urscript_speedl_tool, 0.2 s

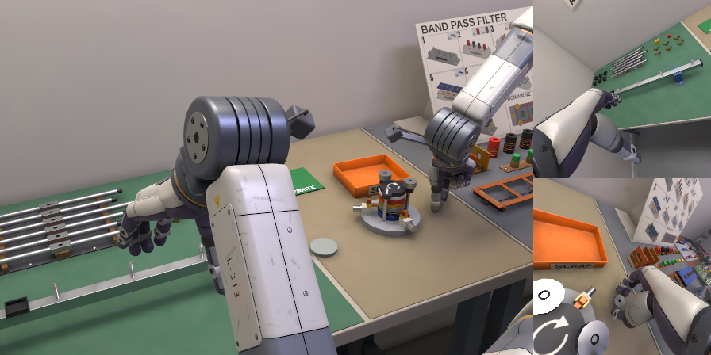R 334 647 1021, 0 100 0, 39 0 92, 30, tips 15 24 124, 24 69 126, 6 69 125, -10 41 61, -21 39 56. L -91 424 544, 0 100 0, 72 0 -70, 96, tips 15 12 123, 21 -106 124, 4 -106 125, -13 -107 122, -28 -104 102. Base. Camera 665, 0 50 86, 100 1 0

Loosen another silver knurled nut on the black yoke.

speedl(in_tool([0.001, -0.003, -0.091, 0.00, 0.00, 0.17]), a=5) # right
rq_move(178) # right
set_thumb([0.000, 0.000, 0.000]) # right
set_index([0.000, 0.000, 0.000]) # right
set_middle([0.000, 0.000, 0.000]) # right
set_ring([0.000, 0.000, 0.000]) # right
set_little([-0.002, -0.004, 0.005]) # right
speedl(in_tool([0.000, 0.000, 0.000, 0.00, 0.00, 0.00]), a=5) # left
rq_move(0) # left
set_thumb([0.000, 0.000, 0.000]) # left
set_index([0.000, 0.000, 0.000]) # left
set_middle([0.000, 0.000, 0.000]) # left
set_ring([0.000, 0.000, 0.000]) # left
set_little([0.000, 0.000, 0.000]) # left
set_base([0.000, 0.000, 0.00])
